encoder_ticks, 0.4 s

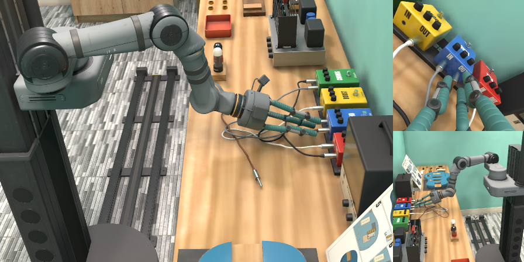R joints 85 -105 81 85 43 -68 104, 709 -31 51, 94 -2 -33, 33 -2 94, 25. Torso joints 798. Base. Camera 497 -1173 884, -7 80 -59, 100 4 -6
3011,854,2970,3019,2536,1270,3226,25,798,0,0,2048

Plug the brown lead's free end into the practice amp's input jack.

2943,820,2845,3066,2852,1328,3095,25,798,0,0,2048
